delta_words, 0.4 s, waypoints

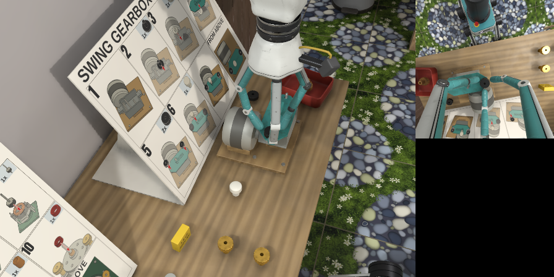R 76 556 510, 0 100 0, -89 0 -46, 30, tips 0 -22 200, 19 11 200, -19 11 199. Camera 648, -5 75 66, 100 6 0

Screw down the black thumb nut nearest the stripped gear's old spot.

R down 3 ccw 9 close 1t500501500i500500500m500500500
